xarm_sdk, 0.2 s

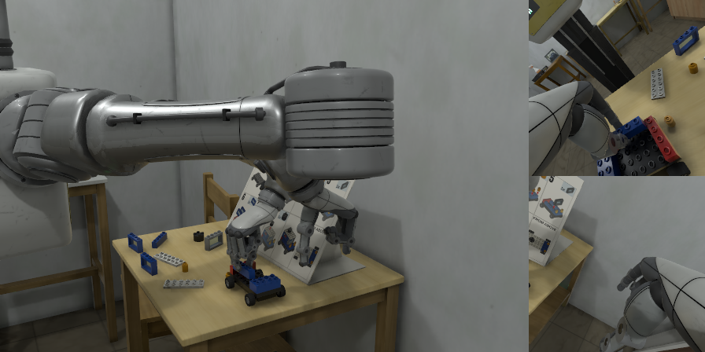R 522 -287 195, 2 9 -100, 99 -14 0, 56, tips 11 2 134, 16 100 136, 7 47 80, -11 43 71. L 517 -20 74, -5 -5 -100, 100 -6 -4, 2, tips 16 -37 133, 18 -62 135, 7 -48 68, -11 -47 60. Base. Camera -83 -928 566, 57 78 -25, 81 -59 0
right.set_servo_cartesian([521.9, -286.6, 195.2, 179.8, -5.1, 82.1])
right.set_gripper_position(455)
right.move_thumb(10.6, 1.8, 134.1)
right.move_index(16.5, 99.8, 135.7)
right.move_middle(6.7, 47.2, 80.0)
right.move_ring(-10.9, 43.4, 71.0)
left.set_servo_cartesian([517.4, -20.0, 74.4, -177.5, 3.0, 86.8])
left.set_gripper_position(14)
left.move_thumb(16.4, -37.2, 133.4)
left.move_index(17.7, -61.8, 135.3)
left.move_middle(7.3, -48.4, 67.9)
left.move_ring(-11.2, -47.1, 60.2)
base.move(0.0, 0.0, 0.0)

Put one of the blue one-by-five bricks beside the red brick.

right.set_servo_cartesian([521.9, -287.1, 195.0, 179.8, -5.1, 82.0])
right.set_gripper_position(453)
right.move_thumb(10.6, 1.9, 134.2)
right.move_middle(6.7, 47.2, 80.1)
right.move_ring(-10.9, 43.5, 70.7)
left.set_servo_cartesian([517.8, -18.8, 72.7, -177.5, 2.5, 86.8])
left.set_gripper_position(0)
left.move_thumb(21.2, -77.0, 112.7)
left.move_index(25.7, -21.7, 110.3)
left.move_middle(7.2, -48.1, 67.8)
left.move_ring(-11.2, -47.2, 60.3)
base.move(0.0, -0.1, 0.0)
